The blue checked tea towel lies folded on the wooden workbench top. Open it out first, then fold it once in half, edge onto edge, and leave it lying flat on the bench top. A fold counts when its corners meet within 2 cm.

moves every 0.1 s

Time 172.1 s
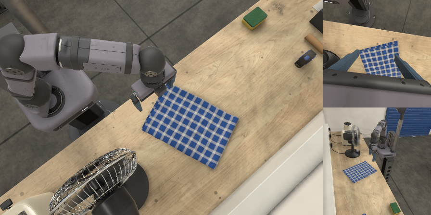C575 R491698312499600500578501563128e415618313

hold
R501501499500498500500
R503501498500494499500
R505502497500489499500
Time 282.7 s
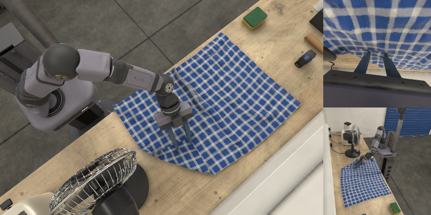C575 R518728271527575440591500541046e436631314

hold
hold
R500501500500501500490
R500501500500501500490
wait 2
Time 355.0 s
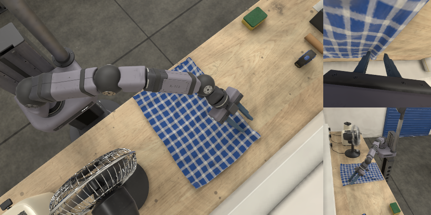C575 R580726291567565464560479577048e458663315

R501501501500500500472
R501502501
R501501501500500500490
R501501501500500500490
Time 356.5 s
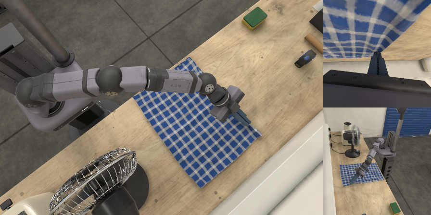C575 R582726292567565464560479577002e459667316

R505499506
hold
R501500501
hold
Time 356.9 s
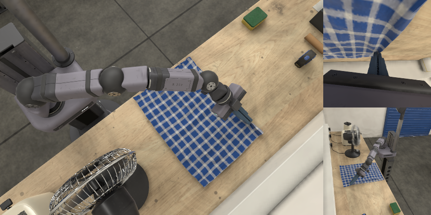C575 R584726294567565464561479577002e460670316

hold
hold
R501499501
R504498502499500499500
R507498504498499499500
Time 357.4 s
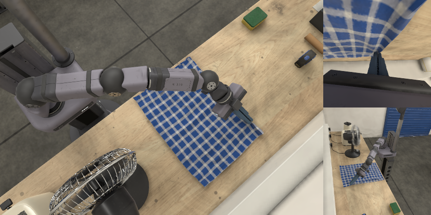C575 R584725294568564464560480577002e460672317

R508498506498499498500
R507499505498500498500
R504499503
hold
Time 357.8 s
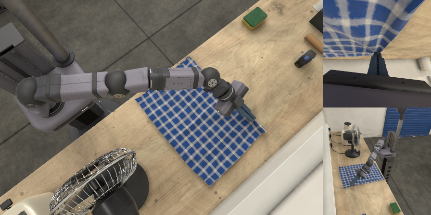C575 R587725296569562463560481578002e462681318

R501499500
hold
hold
R501502502498496500510
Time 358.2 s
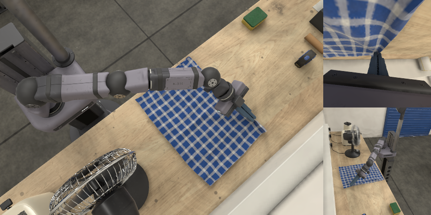C575 R587725296569562463560480578002e462682318

R502504505495493501526
R503504511493490502500
R505504517492487503500
R505501522491486503500
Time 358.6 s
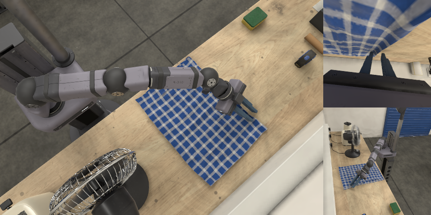C575 R589726301573561467548490587028e461676319

R504498525492487503500
R501491524494490502500
R497483518496495501500
R492474504499499501500
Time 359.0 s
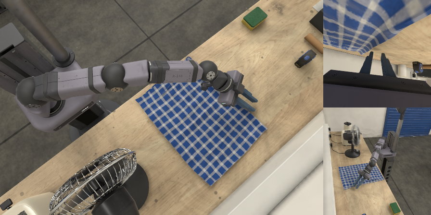C575 R589723310575560472535500594028e460672322

R487472490501503502472
R480477472502508503500
R473486460502511504500
R471493452503513504500
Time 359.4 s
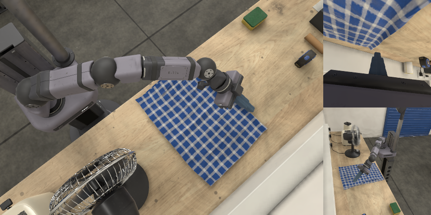C575 R581713300570563466544500590000e456658319

R471498450503515504500
R471501450503515505500
R471501451502514505500
R471501451502514504500
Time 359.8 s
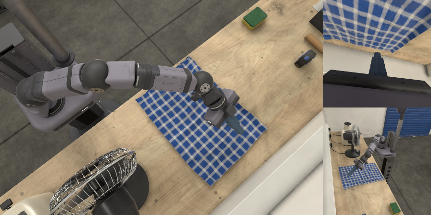C575 R568712279557569456562499579000e452650312

R472502451503514504500
R473505451503513503500
R474507451502511503500
R474508451502510503500
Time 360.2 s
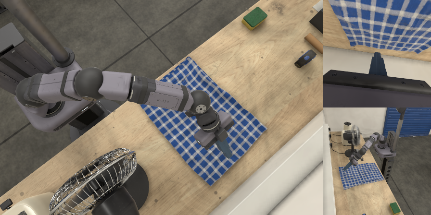C575 R556714258545573449576499566000e450647305

R475508451502509502500
R476508453502509502500
R478507458502508502500
R484506468501506501500
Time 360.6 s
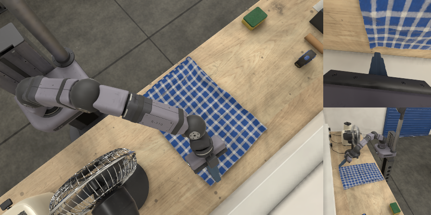C575 R545718238536576446583500555000e448647296

R489504479500504501500
R495502490
R499500497500501500500
R500500500
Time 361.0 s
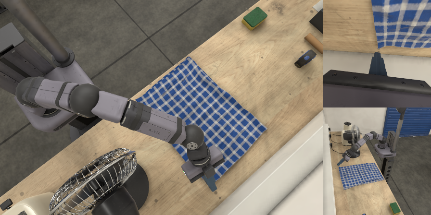C575 R542719232533577445585500552000e448648294

hold
R500501501
R499507501
R498512501
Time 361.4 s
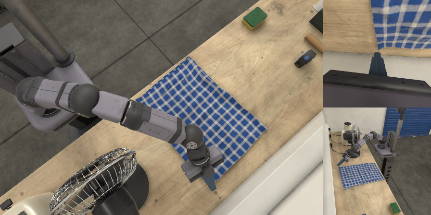C575 R542721232533577445586500552000e448648294

R498515500
R498516500
R498515501
R499512501
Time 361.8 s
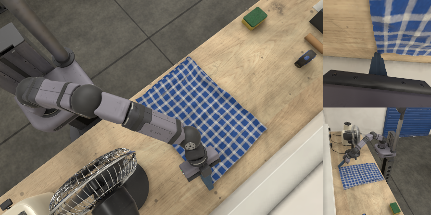C575 R541727232533577445586500552000e448649294

R499507501
hold
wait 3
R500500500
R500501500
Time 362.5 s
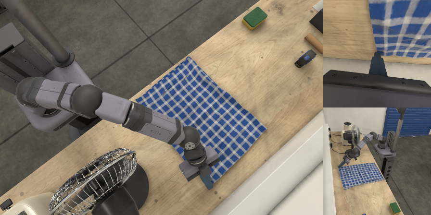C575 R541728233533577445586500552000e448649294

R500502500
R500502500
hold
R500502500
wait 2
R501502501
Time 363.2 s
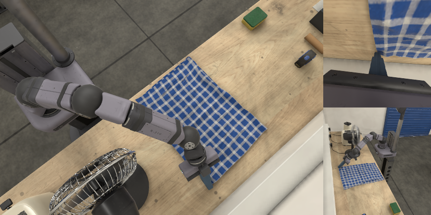C575 R541728233534576445586500552000e448649294

R504502504
R507502506
R508501506
R506501505
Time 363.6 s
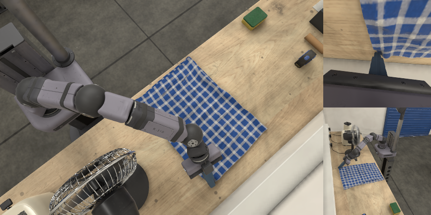C575 R544728235533576445586500552000e450651295

hold
hold
hold
R500495500500500500536
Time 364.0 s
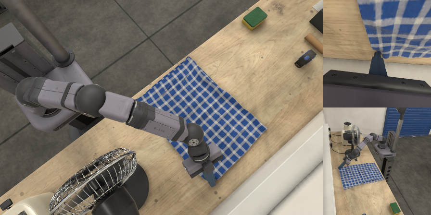C575 R544728235533576445586500552000e450652295

R501489500
R502482501
R502480502
R502483502
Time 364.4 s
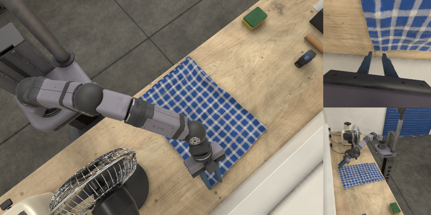C575 R545721235533576445586500552036e449650296

R501488501
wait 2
R500500500
hold
R501500501500500500464
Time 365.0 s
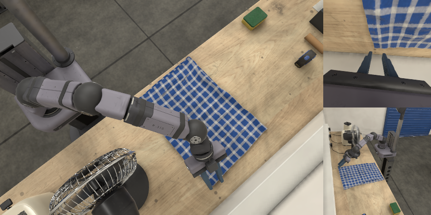C575 R545719236533576445586500552036e449649296

R508500505499498499500
R516501511497496498500
R524503518495493497500
R530504523495491497500
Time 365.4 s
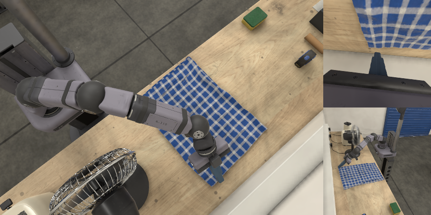C575 R551719240539573444582500557000e451652298

R529505522495491497500
R523507517496493497500
R515511512498496498500
R509513507
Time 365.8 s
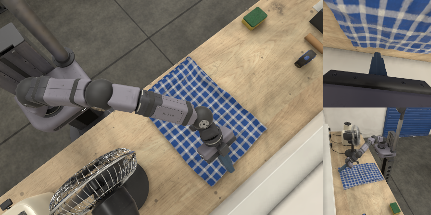C575 R561723248547569444576501565000e455657301

R506515504
R504513503
R502507502
hold
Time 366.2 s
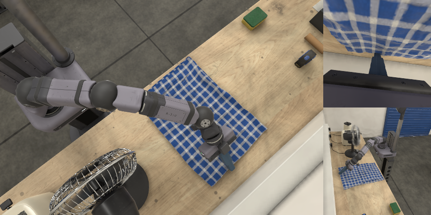C575 R563728249547569444576501565000e456662302

R500500500
hold
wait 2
R499501500
R499502501
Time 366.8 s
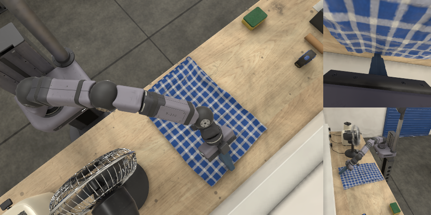C575 R563728249547569444576500565000e456661302

R499503501
R500503501
R502503502500500500500
R504503504
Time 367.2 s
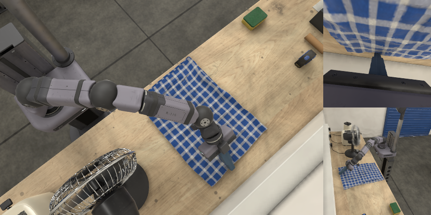C575 R563728250547568444576500565000e456661302

R506503506
R507503507
R505503504
R502503502
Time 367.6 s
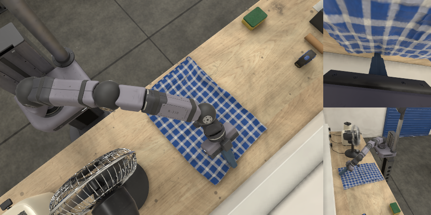C575 R566728252547568444576500565000e458665303

hold
hold
R501503501
R503503503
R506502505
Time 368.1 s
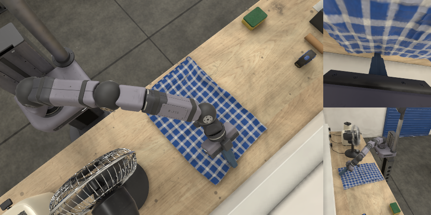C575 R566728252547568444576500565000e458666303

R508502507
R508503507
hold
hold
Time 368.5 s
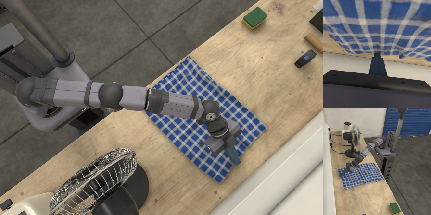C575 R569728254547568444576500565000e460672304

hold
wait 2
R498502498
R495502495
R490502491
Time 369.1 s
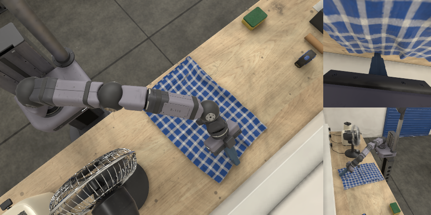C575 R568728254548568444576500565000e459670304

R486502488
R486502488
R489502490
R493502493
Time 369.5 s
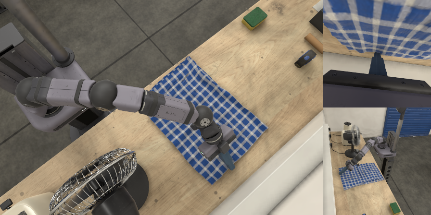C575 R563728250548568444576500565000e456661302

hold
hold
R500499500500500500500
R500492500
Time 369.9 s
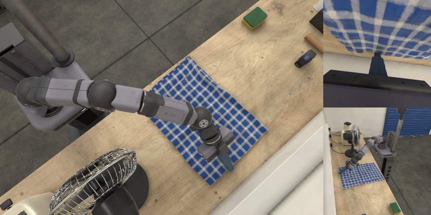C575 R562728249548568444576500565000e456660301

R498485498500500501500
R488482490502503502500
R477485480503506502500
R469491473504507503500
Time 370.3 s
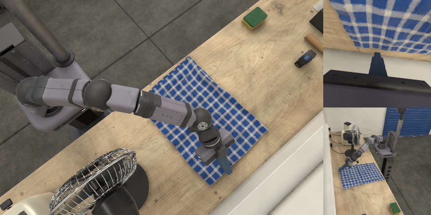C575 R557722244544570444579500562000e453654300

R466497472505508504500
R468501474505507504500
R473504478504506503500
R483509486502504502500
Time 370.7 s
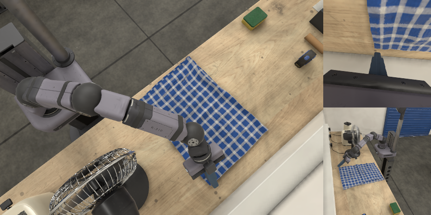C575 R543722233535576445584500553000e448648295

R492514494501503501500
R497517498
R500514499
R500508500
